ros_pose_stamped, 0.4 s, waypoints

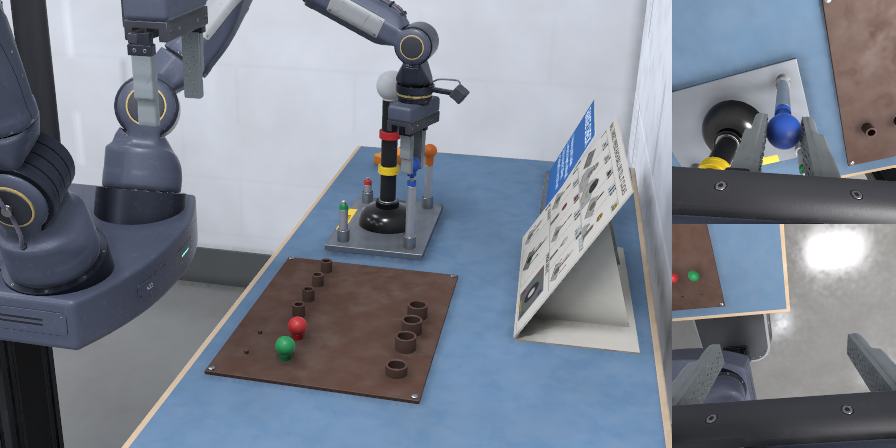R 366 -375 1229, 0 0 -100, 0 -100 0, 110. L 516 341 941, 0 0 -100, -34 -94 0, 28. Base. Camera 774 -1291 1482, -22 90 -37, 97 24 1
right_pose: {position: {x: 0.3660, y: -0.3750, z: 1.2286}, orientation: {x: 1.000, y: 0.000, z: -0.001, w: 0.000}}
right_gripper: {position: 0.1100}
left_pose: {position: {x: 0.5163, y: 0.3408, z: 0.9406}, orientation: {x: 0.985, y: -0.175, z: 0.001, w: 0.001}}
left_gripper: {position: 0.0282}
base: {forward: 0.0000, left: 0.0000, turn_left: 0.000}

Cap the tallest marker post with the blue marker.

right_pose: {position: {x: 0.3655, y: -0.3753, z: 1.2286}, orientation: {x: 1.000, y: 0.000, z: -0.001, w: 0.000}}
left_pose: {position: {x: 0.5159, y: 0.3404, z: 0.9246}, orientation: {x: 0.985, y: -0.174, z: 0.001, w: 0.001}}
left_gripper: {position: 0.0182}
base: {forward: -0.0002, left: -0.0001, turn_left: 0.000}
